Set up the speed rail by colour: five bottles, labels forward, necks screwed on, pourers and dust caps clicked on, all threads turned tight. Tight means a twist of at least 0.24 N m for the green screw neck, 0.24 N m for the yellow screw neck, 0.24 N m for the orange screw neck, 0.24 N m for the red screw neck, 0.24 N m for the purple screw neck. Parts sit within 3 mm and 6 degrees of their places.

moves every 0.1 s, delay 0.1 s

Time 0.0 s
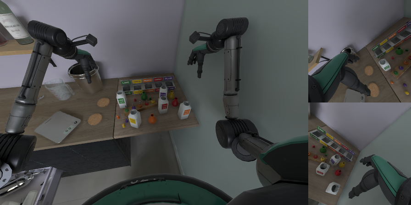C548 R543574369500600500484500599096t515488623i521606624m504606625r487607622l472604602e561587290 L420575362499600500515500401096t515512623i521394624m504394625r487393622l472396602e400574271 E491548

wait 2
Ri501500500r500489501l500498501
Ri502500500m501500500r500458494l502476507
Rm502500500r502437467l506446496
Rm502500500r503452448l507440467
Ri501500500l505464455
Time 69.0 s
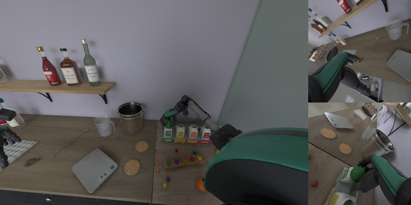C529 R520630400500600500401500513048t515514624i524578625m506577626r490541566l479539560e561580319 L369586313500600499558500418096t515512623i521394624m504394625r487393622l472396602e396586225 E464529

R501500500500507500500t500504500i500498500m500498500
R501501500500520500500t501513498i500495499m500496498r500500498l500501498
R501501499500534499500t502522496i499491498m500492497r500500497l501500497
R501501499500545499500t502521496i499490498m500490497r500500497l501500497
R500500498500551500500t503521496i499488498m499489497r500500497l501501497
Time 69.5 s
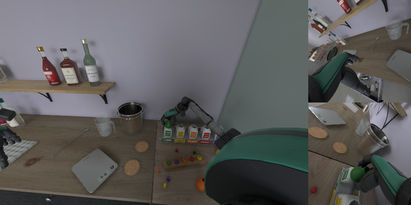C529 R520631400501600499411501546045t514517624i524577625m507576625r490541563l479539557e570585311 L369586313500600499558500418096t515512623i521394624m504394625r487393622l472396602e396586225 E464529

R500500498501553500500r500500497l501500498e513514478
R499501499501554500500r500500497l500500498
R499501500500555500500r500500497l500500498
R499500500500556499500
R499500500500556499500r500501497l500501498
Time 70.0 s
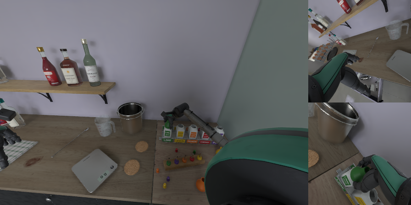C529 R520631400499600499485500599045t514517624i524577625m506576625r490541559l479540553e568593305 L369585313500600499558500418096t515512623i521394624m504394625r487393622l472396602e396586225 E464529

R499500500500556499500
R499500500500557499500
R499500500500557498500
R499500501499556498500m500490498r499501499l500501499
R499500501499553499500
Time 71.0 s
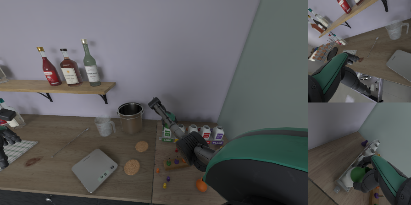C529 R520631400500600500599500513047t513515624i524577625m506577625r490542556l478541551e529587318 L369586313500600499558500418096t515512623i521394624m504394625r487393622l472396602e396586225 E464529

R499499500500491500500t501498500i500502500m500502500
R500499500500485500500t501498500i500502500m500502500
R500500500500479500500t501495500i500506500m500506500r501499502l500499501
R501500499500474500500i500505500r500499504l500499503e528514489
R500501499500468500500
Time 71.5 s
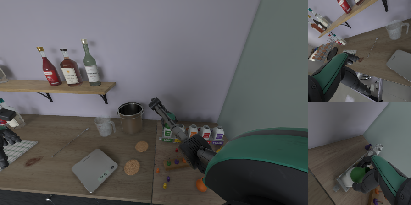C529 R520631401500600500593500537057t514511624i524582625m506582625r490541557l478541552e537593314 L369586313500600499558500418096t515512623i521394624m504394625r487393622l472396602e396586225 E464529

R501501499500459500500r500499506l501499506
R501501499500452501500l501500504
R501499499500449501500r500500504l500500503
R501499500500448501500r500500502l500500502
R501499500500448501500r500500502e546489491
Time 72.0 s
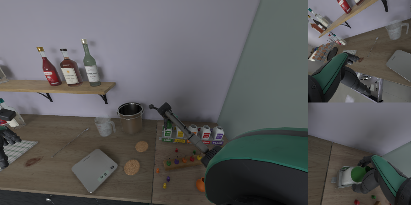C529 R519631400501600500539500592060t514509624i524584625m506584625r490540564l478540558e559596306 L369586313500600499558500418096t515512623i521394624m504394625r487393622l472396602e396586225 E464529

R501499500500449501500
R501499501500449501500l501499501
R501499501500449501500
R502499501500449502500
R502499502499449502500
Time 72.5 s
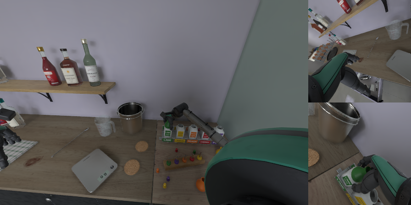C529 R519631399502600500450501586060t515509624i524584625m506584625r490540566l479539560e574587307 L369585313500600499558500418096t515512623i521394624m504394625r487393622l472396602e396586225 E464529

R502499502499448501500
R500498502500451501500t500505500i500495500m500495500
R499499501500459502500t500506500
R499499501500470501500t500506500i500495500m500495500
R500499500500484501500t500505500i500495500m500495500
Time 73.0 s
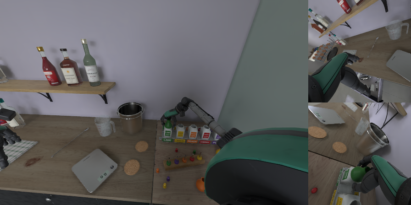C529 R520631400500600500402500522052t515513624i524580625m506580625r490540566l479539560e563580318 L369585313500600499558500418096t515512623i521394624m504394625r487393622l472396602e396586225 E464529

Rt500504500i500495500m500495500
R501499499t501501500i500499500m500499500
Rt501509499i499497500m500497499r500500499l500500499
Rt501518498i499493499m500493498r500500497l500500497
Rt501521496i499490498m500491497l501500497
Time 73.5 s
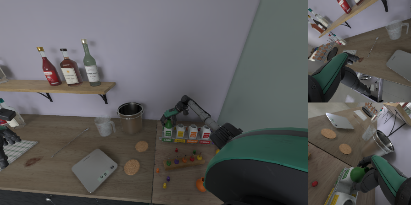C529 R520631400499600500401499513047t515515624i524577625m506577625r490540565l479539559e561579320 L369585313500600499558500418096t515512623i521394624m504394625r487393622l472396602e396586225 E464529

R500500500r500500497
R501500500t502521496i499488498m500489497r500500497l501501497
R501500500
Rr500500497l500500498
Rr500500497l500500498
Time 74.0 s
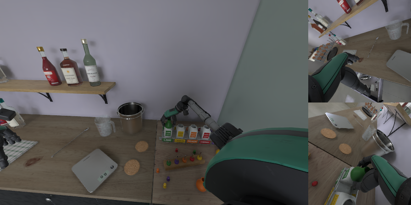C529 R520631400499600500401500513045t515516624i525577625m506576625r490540561l479540555e561579320 L369585313500600499558500418096t515512623i521394624m504394625r487393622l472396602e396586225 E464529

R500500500500501499500
R500500500500510499500
R500500500500522500500r500501498l500501499
R501501499500536500500
R501501499500546500500e528513473
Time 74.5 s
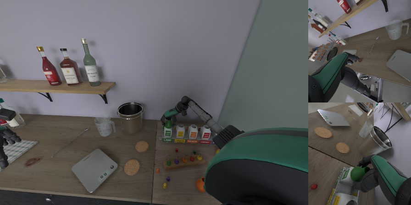C529 R520631400500600499406500534045t515516624i525577625m506576625r490540557l479540552e568583314 L369585313500600499558500418096t515512623i521394624m504394625r487393622l472396602e396586225 E464529

R501501500501551500500r499501499l500501499
R500501500501552499500
R500502500500552499500
R500502500500552500500r500502499
R500502500500553500500
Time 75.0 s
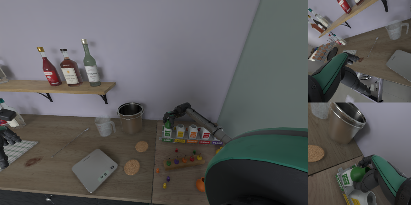C529 R520631400500600500468500595045t515516624i525577625m506576625r490541556l478542551e572589306 L369586313500600499558500418096t515512623i521394624m504394625r487393622l472396602e396586225 E464529

R500501500500553499500
R500501501500552499500
R500501501500552499500
R501501501500553499500
R501501500499553499500t507522496m500490498
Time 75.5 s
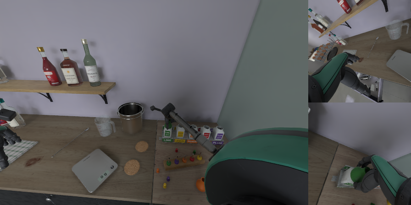C529 R520631401499600500556500583044t510516624i525575625m506576625r490543556l478542551e552595310 L369586313500600499558500418096t515512623i521394624m504394625r487393622l472396602e396586225 E464529

R501501500499553499500t510522496i497491499
R500501501499552499500t515522497
R499500501500546499500t520522497
R498500503500538499500t523521496i498492498m499494498
R497500505500524500500t525519497i498490498
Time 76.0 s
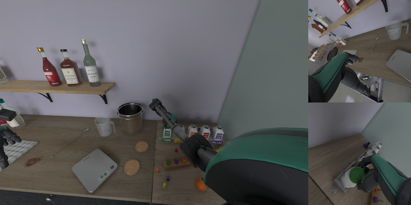C529 R520632400500600500599500511036t500521622i524574625m506570624r490543556l478542551e528586321 L369585313499600500558500418096t515512623i521394624m504394625r487393622l472396602e396586226 E464529

Rt515515498i499492498
Rt515518498i499487498m500492498
R499499508500502501500
hold
Rm500492498
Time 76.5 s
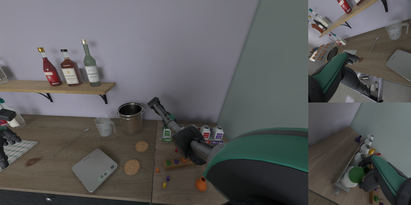C529 R520632400501600499600499496031t498525621i524573625m506569624r490543556l478542551e525583322 L369585313499600500558500418096t515512623i521394624m504394625r487393622l472396602e396586226 E464529

R498500507501500501500t515515498i499490498m500493498
R498499508501498501500t507506500i499496499m500497499
R498499508500495501500t500499500i499500500m500500499
R498499507500491501500t501499500i500501500m500501500
R498499506500489501500t502498500i501501500m500501500
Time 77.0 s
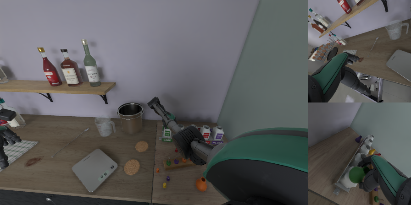C529 R520632400501600500600499500034t495523621i523575625m505571624r490543556l478542551e527584321 L369585313500600500558500418096t515512623i521394624m504394625r487393622l472396602e396586226 E464529

R498499504500490501500t503498501i501502500m501501500
R498498504500492501500t504496501i500504500m501503500
R499493503t512488503i500509500m501510500r500499502l500499504
R499487503t515486503i500509500m501514500r500498506l500499503
R499479501499499501500t519489502i500504500m501510500r500499504l501498506
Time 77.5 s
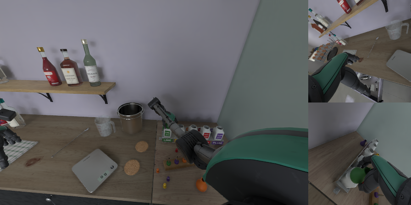C529 R520630401501600500599499512053t502513623i524582626m506580625r490542557l478541553e530586319 L369586313500600499558500418096t515512623i521394624m504394625r487393622l472396602e396586225 E464529

R500472500500498501500t511504501i499498500m500499501r500499508l501498506
R502465499500496501500t505510501i499491500m500489501r500499506
R503461498500494500500t500512500i500489500m500488500e496502498
R513470494500494500500t499505499i500498499m500499499r500500501e494511491
R525487489499494500500t499499500i500499500m500498500e504519485
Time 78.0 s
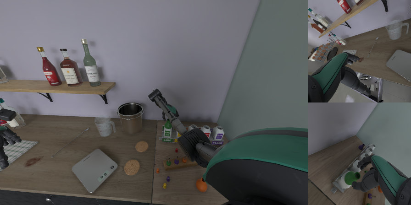C529 R521613400500600501598500519043t515518625i524575626m506575625r490540566l479539560e529587318 L369586313500600499558500418096t515512623i521394624m504394625r487393622l472396602e396586225 E464529

R538503485499493499500t500502500i500497500m500497500e522525481
R546512482500492499500t500506499m500495499r500500499l500501499
R550517480500492500500t500501500i500499500m500499500r499500500l500501500
R551516480500492500500t500503500i500498500m500498500r500499500
R550516480500492500500t500499501i500499500m500500501r500500501
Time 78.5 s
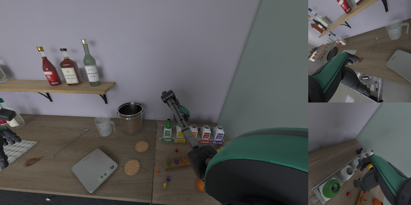C529 R542617392500600500595500532038t515521624i524573625m506573625r490540566l478539559e546600306 L369585313500600499558500418096t515512623i521394624m504394625r487393622l472396602e396586225 E464529

R549517481500492500500
R550517481500492500500t500499500i500501500m500501500
R550517480500492499500
R550517480500492499500
R550517480500492500500e528503466
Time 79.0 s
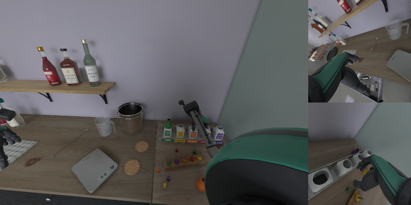C529 R568626381500600500589500546038t515520624i524573625m506573625r490540567l478540560e562606288 L369585313500600499558500418096t515512623i521394624m504394625r487393622l472396602e396586225 E464529

R550517480500492500500e526500466
R550516480500492500500e523499467
R549517480500492500500
R547517481500492499500
R539518485500493499500
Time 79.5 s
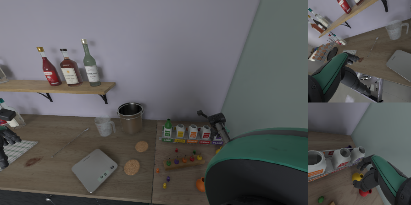C529 R594635371500600500581500558038t515520624i524573625m506573625r490540567l478540560e573605272 L369586313500600499558500418096t515512623i521394624m504394625r487393622l472396602e396586225 E464529

R528520489500494500500
R515520494500496500500
R506519497500497500500
R500512499
hold
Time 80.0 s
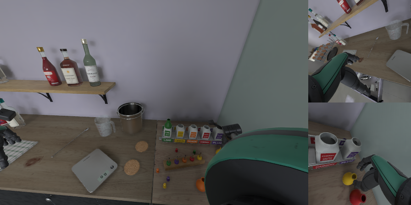C529 R604644367500600500576500565038t515520624i524573625m506573625r490540567l478540560e575605266 L369585313500600499558500418096t515512623i521394624m504394625r487393622l472396602e396586225 E464529

hold
hold
R499503500
R499506499
R499511499
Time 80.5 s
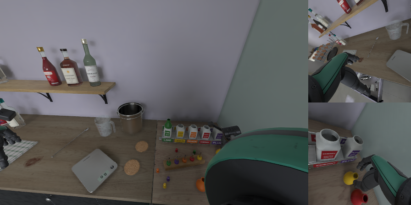C529 R604646367500600500576500565038t515520624i524573625m506573625r490540567l478540560e574606266 L369585313500600499558500418096t515512623i521394624m504394625r487393622l472396602e396586225 E464529

R499514499t500503500i500497500m500497500
R499513500t500505500i500495500m500495500
R499509500t500505500i500495500m500495500
R500505500t500505500i500495500m500495500
Rt500504500i500495500m500495500
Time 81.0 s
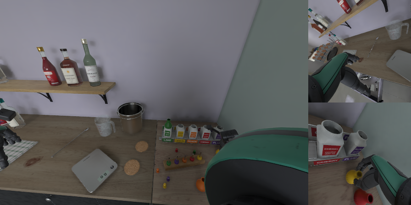C529 R603652367500600500576500565027t515526624i524567625m506567625r490540567l478540560e573606266 L369585313500600499558500418096t515512623i521394624m504394625r487393622l472396602e396586225 E464529

Rt500504500i500495500m500495500
Rt500504500i500495500m500495500
Rt500499500i500494500m500499500
Rt500503499i500498499m500499499r500500499
Rt501509498i499497499m500497499r500500498l501500499
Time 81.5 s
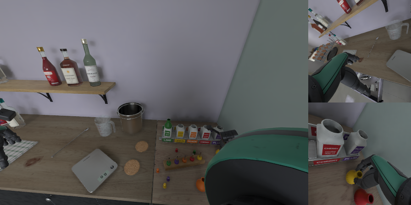C529 R603652367500600500576500565020t515527625i524561626m506563625r490540566l478540560e573606266 L369585313500600499558500418096t515512623i521394624m504394625r487393622l472396602e396586225 E464529

R500498500t501515496i499496498m500494498r500500497l501500497
R500492500500499500500t501511497m500495498r500500497
R500483500500498500500i499494498m499494498r500500497l500500497
R500468500500496500500t500510498r500500497e511493498
R499455500500495500500r500500497l500500498e515491500
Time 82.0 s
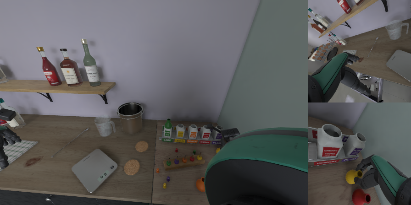C529 R603645367500600500574500567018t515529624i524562625m506562625r490540562l479540556e575605265 L369585313500600499558500418096t515512623i521394624m504394625r487393622l472396602e396586225 E464529

R495448503500493500500t501512497r500500497l501501498
R487449507500493500500t501514496i499494498m500494497r500501497l501501498
R474456514500493500500t501515496i499493498m500493497r500501497l500501498
R463467519500493500500l500500498
R455477524499493500500r500501498l500500498
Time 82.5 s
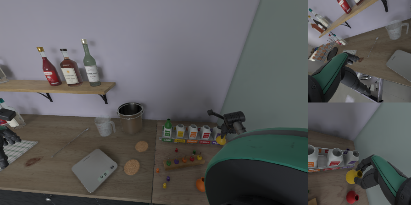C529 R594622372500600500565499576017t516530624i524562625m506562625r490541558l479541552e579602272 L369585313500600499558500418096t515512623i521394624m504394625r487393622l472396602e396586225 E464529

R452483525499493500500e498494529
R451486526500493501500e496493530
R451487525500493501500t500514496r499502499l500501499
R450486525500492501500
R450486525500492500500
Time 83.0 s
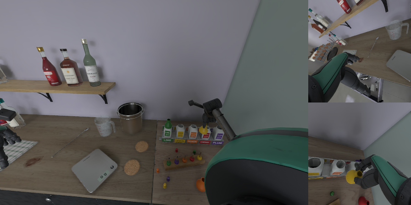C529 R568614385500600499555500584017t515530624i524562625m506562625r490543556l478542551e576598288 L369585313499600499558500418096t515512623i521394624m504394625r487393622l472396602e396586225 E464529

R450486526501493500500
R452487525500493501500
R456488523500493501500
R463491519501494501500
R475503513501496501500
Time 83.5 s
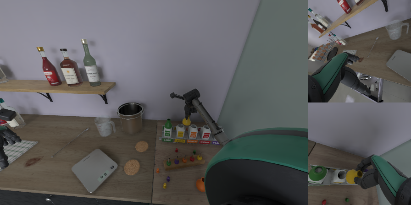C529 R545608397501600500544500590017t515530624i524562625m506562625r490543556l478542550e568594304 L369586313500600499558500418096t515512623i521394624m504394625r487393622l472396602e396586225 E464529

R486514506500497501500
R495516502500497500500
R499512500
R500506500
hold
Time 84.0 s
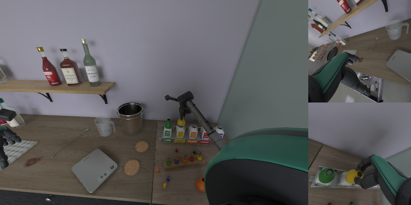C529 R541614399500600500541500591017t515530624i524562625m506562625r490543556l478542550e565595304 L369585313500600499558500418096t515512623i521394624m504394625r487393622l472396602e396586225 E464529

R500500500
hold
Rt500517495i498492498m500492497
R500503499t501520493i498490497m500491496
R500507499m500490496
R500510499
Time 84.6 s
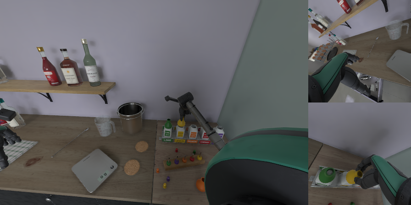C529 R541615399500600500541500591017t515530624i524562625m506562625r490543556l478542550e566595303 L369585313500600499558500418096t515512623i521394624m504394625r487393622l472396602e396586225 E464529

R500511499e503501496
R500511499
R500509500501502500500
R500505500501510500500
R500502500500519500500
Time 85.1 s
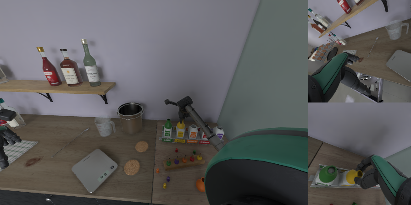C529 R541620399500600501546499589017t515530624i524562625m506562625r490543556l478542550e565596302 L369586313500600499558500418096t515512623i521394624m504394625r487393622l472396602e396586225 E464529

R500502500499529500500
R500502500499536500500
R501502500499539500500
R501502500500539499500
R500502500500534499500
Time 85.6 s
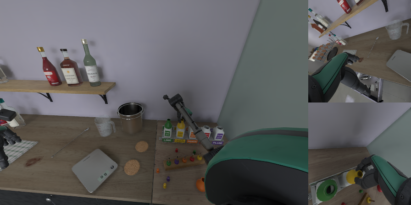C529 R542620399500600500588500548017t514530624i524561625m506562625r490543556l478542550e551595310 L369586313500600499558500418096t515512623i521394624m504394625r487393622l472396602e396586225 E464529

R500502500499527500500t502515496i499493498m500492497
R500501500499516500500t501505499i500498499m500497499
Rt500499500i500501500m500501500
R500501500500498500500t500499500i500502500m500501500
R501501499500493500500t500499500i500502500m500502500
